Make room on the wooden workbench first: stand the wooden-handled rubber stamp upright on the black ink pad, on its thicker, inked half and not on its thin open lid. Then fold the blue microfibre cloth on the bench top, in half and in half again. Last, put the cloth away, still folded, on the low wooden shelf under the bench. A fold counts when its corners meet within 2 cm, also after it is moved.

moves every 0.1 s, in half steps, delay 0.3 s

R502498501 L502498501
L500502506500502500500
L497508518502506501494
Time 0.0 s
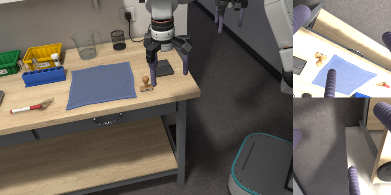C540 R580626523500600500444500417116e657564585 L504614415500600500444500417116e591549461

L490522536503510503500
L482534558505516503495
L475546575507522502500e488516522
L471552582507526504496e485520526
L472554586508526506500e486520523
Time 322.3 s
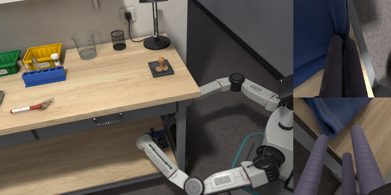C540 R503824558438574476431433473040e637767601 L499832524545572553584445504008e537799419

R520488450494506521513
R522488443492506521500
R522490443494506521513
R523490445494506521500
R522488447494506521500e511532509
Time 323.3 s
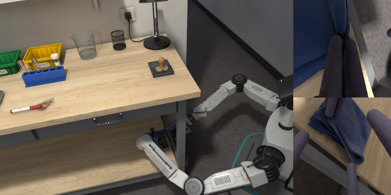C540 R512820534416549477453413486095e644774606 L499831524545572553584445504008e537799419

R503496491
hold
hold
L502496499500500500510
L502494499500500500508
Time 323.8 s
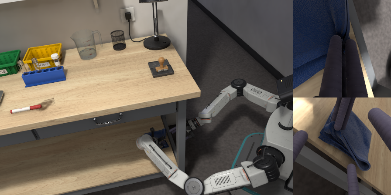C540 R515818527411541477461409490100e645784606 L499832524545572553584445504008e537800419

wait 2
L502498501
L502498501500500500505
L502496499
L502492499498500501514
L500488500
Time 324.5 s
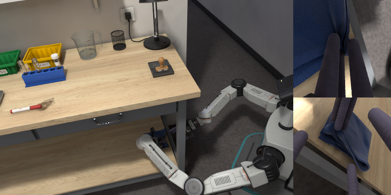C540 R515818527412541477461409490100e645784606 L499831524545572553583445504016e537800419

L500486500501500502509
L500484500
L498478499500500500507
L493474498499498498500
L491472497499494496500
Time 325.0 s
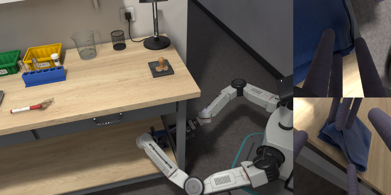C540 R515818527412541477461409490100e645784606 L499829524544572553584445504040e537799419

L488470495501492496500
L483468493500488494503
L485470492500488494500e498496501
L490478495501492496500
L495490497499496498500
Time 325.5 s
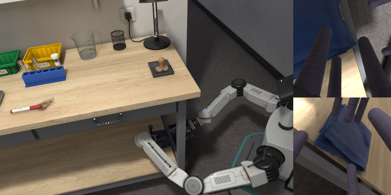C540 R515818527412541477461409490100e645784606 L497823523544571555582443507047e536795419

hold
hold
hold
L500498500497496497500
R502498499500502500495 L499498498494492495493
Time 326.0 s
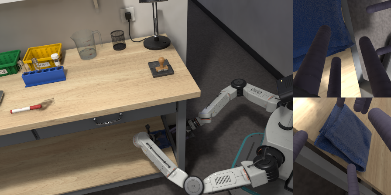C540 R515818527412541477461409490100e645784606 L494819522543570558579441513050e536794418

R499500498499502496500 L498500494491486490500
R496504493498502492481 L495504491487482485487
R490508486498502486500 L493506492485478484500
R487512479497502478481 L495506491482474482493
R482516476496504472500 L495506489482472481500
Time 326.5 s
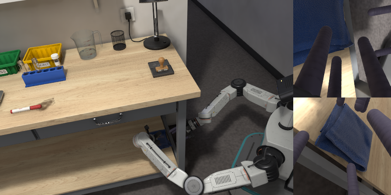C540 R514819527412542478459409491086e644783606 L494819521543570557574437522037e536793418

R479518473495506470478 L495506489482474481494
R481520472495506468500 L495506489482474481500
R481518472493504469480 L495506489482474482494
R482518474494504473500 L493506490482474482500e501500502
R480516477497504476483e460500458 L493506492484476482491
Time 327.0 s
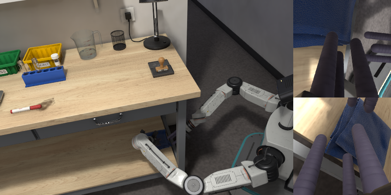C540 R510824520423561479439421496042e633774599 L492822518542572555553431549024e535790416

R476516482497502484500 L498516494488482487500
R473518487498502492491 L499524496491486492491
R475516493 L499530496494492495500
R482508495500500500500 L500524500
R491504499 L502512501
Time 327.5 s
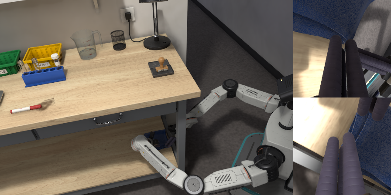C540 R503829514437575478423436502009e622770587 L490825516541573554530433568009e535789415

R498498499
hold
hold
hold
hold
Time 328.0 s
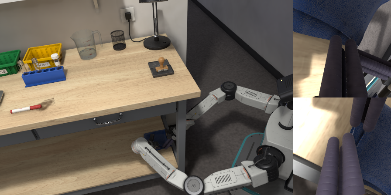C540 R500831513438575478423437502008e619772584 L490830516541574554528434570008e536791415

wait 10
R500504500 L500504500
R500508500 L500508500
R501510502 L502512499
R501510502 L502512499
R501512502 L502514499
R502512499 L500514500
R501510502 L500512500
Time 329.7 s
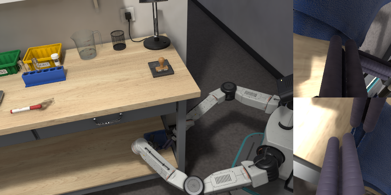C540 R500833513438575478423437502008e619773584 L490832516541574554528434570008e536791415

R501508502 L502510499
R501506502
hold
hold
hold
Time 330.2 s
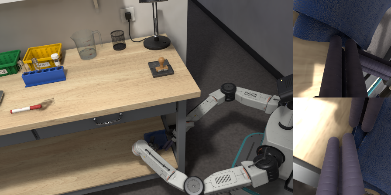C540 R500836514438575478423437502008e619775583 L490836516541574554528434569008e536793415

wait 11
L498500499
L495500497
L493500496e499510511
L491500497e499508511
L488500495
L488500493
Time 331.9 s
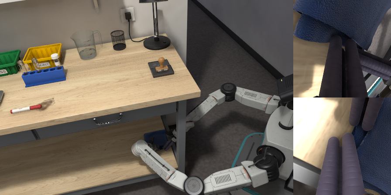C540 R500836514438575478423436502008e619775583 L489836516541573554528433569008e536793415

L489500497
L489500497
L488500495
L488500495
L488500495
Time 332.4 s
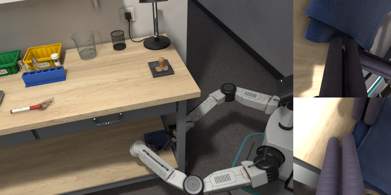C540 R499836514438575478423436502008e619775584 L486836515541573554528433569008e536793417

L490500495
L490500495
L491500497
hold
hold
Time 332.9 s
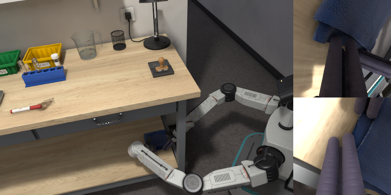C540 R499836514437575478423436502008e619775584 L484836514541573554528433569008e535792419

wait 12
L498500499
L495500497
L493500496
L491500497
L489500497
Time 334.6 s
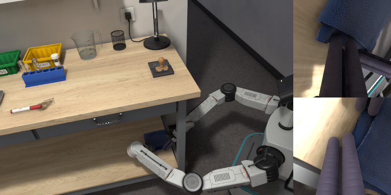C540 R499836514438575478423436502008e619775584 L483836514541573554528433569008e535792420

L491500497
L491500497
L489500497
L489500497
L491500497
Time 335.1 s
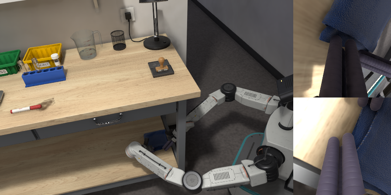C540 R499836514438575478423436502008e619775584 L480836513541573554528433569008e535791423

L493500496
L493500496
hold
hold
hold
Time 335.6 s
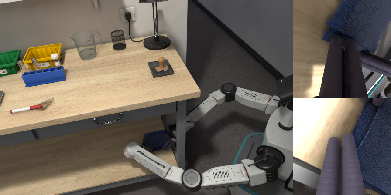C540 R499836514438575478423436502008e619775584 L478836513541573554528433569008e535790425

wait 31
R502492499
R504482501500500500510
R509472501501500504500
R514466504502498508525
R527464506505496515500
R537462512505496524530
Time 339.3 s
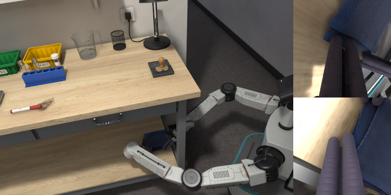C540 R500835514438575478423436502008e619774584 L478836512541573554528433569008e535790426

R538460522507494529500
R536462535507494531540
R533464540507494531527
R529468539506492527520
R519476530506494521500
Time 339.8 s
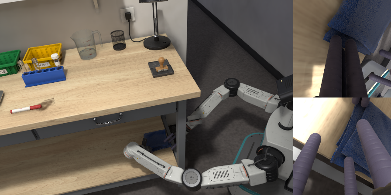C540 R507825517426564479435424496063e628771594 L478836512541573554528433569008e535790426

R512486519504498513500
R505492509
R501496504
hold
hold
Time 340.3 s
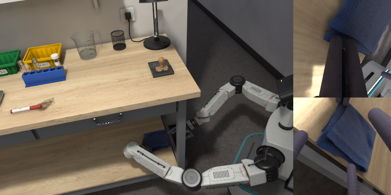C540 R514818526415548478454412488099e641775604 L477836512541573554528433569008e535790426

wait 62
R489500503500498500495 L501492498
R473502508501498498481 L501486498
R452504515502498493500e468484478 L501480496
R434504518503496491475e457476467 L502474493e498496501
R427506520503496489500 L504474484
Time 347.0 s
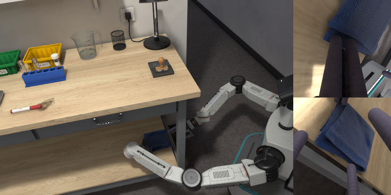C540 R513818526415547478454412488099e641775604 L478835512541574554528434569008e534790426

R425502523503498489485 L506478479
R425506523503498489500e446478447 L506482479
R429506522503496491494e448494447 L505486484
R445516517504496493500e459512456 L504490493
R462526512503498495500 L501492498
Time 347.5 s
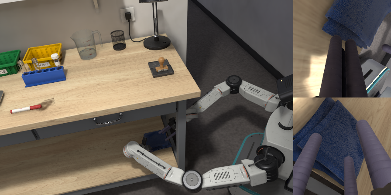C540 R495820531420556477447417485050e629768595 L478830509541574554528434570008e534788421

R479534506
R492528502
R501524502500500500500
R502522499
R502520499
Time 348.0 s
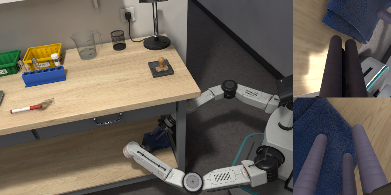C540 R481826535425561476442421482044e620770585 L478829507541574554528434570008e535788419

R499514498
R491506499
R483502499
R479502498499502502500
R477502499
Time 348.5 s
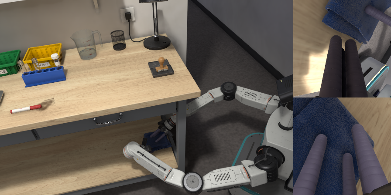C540 R481832535425561476442421482044e619773584 L478828507541574554528434570008e535788419

R477500499499500502500
R475500499
R475500499499500502500
R477500499
R485496498501500502500
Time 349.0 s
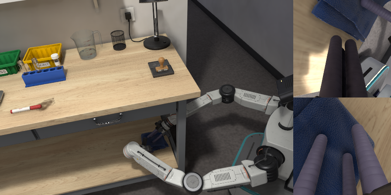C540 R475832535424560476443420482044e616776579 L478828507541574554528434570008e535788419

R494488500
R498474501501502502500
R501460498500502500503
R520460490501504498500
R538468482502508493507
